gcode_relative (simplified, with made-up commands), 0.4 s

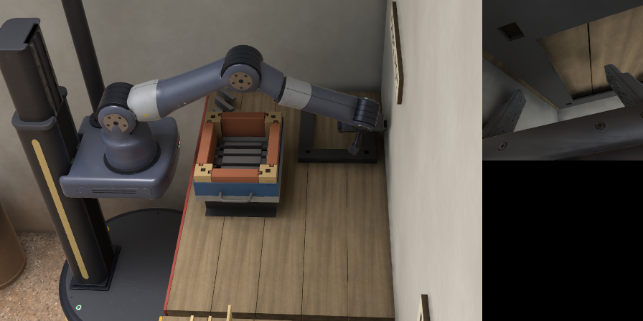R 706 140 34, 0 61 -79, -100 -1 0, 104. Base. Camera 641 -1453 1465, -13 71 -69, 99 10 -8

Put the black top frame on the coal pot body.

G91 G1 X-0.8 Y13.7 Z-16.8
